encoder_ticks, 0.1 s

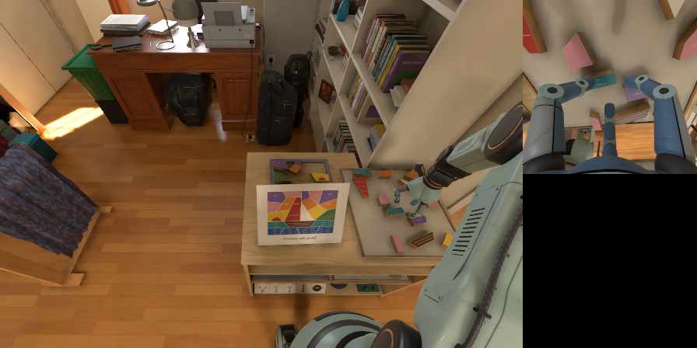R joints 37 52 89 6 36 87, 440 -334 73, 0 1 -100, -63 -78 -1, 50, tips 0 -33 146, 28 17 147, -29 16 147. Torso joints 314. Base. Camera 43 209 798, 60 -1 -80, -1 -100 0
2465,2635,3061,2119,2457,3043,50,0,-33,146,28,17,147,-29,16,147,314,0,0,2048

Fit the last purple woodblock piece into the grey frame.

2513,2651,3033,2117,2477,3101,50,0,-33,146,29,17,147,-29,17,147,314,0,0,2048
